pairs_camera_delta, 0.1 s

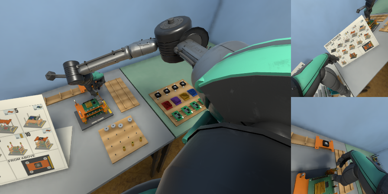R -239 -32 666, 4 64 76, 2 -76 64, 27, tips 15 24 125, 23 66 125, 7 66 125, -10 40 66, -21 39 59. L -529 247 135, -3 67 74, 30 71 -64, 96, tips 15 12 123, 21 -106 124, 4 -106 125, -13 -107 122, -28 -104 102. Base. Head -46 46. Camera 594, 3 -67 -74

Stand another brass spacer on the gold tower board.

R: position x=+5 y=-10 z=-24 rotation rx=+0.0 ry=-0.7 rz=+0.0 grip=-3 thumb thumb_x=+0 thumb_y=+4 thumb_z=-1 index index_x=+0 index_y=+0 index_z=+0 middle middle_x=+0 middle_y=+1 middle_z=+0 ring ring_x=+0 ring_y=+1 ring_z=+0 little little_x=+0 little_y=+0 little_z=+0 | L: position x=+0 y=+0 z=+0 | base forward=+0 left=+0 turn_left=+0.0
